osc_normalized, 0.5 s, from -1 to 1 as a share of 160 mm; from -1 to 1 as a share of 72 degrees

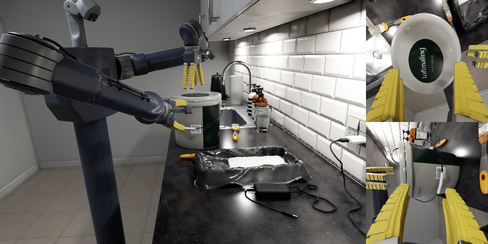R 463 52 180, -1 94 -34, 0 -34 -94, 78. L 458 216 273, 1 0 -100, 3 -100 0, 110. Camera 877 -761 409, -43 86 -27, 90 43 -6

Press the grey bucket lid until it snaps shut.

[0.000, 0.000, 0.000, 0.000, 0.000, 0.000, -0.41, -0.056, -0.020, 0.348, 0.001, 0.006, 0.000, -0.99]
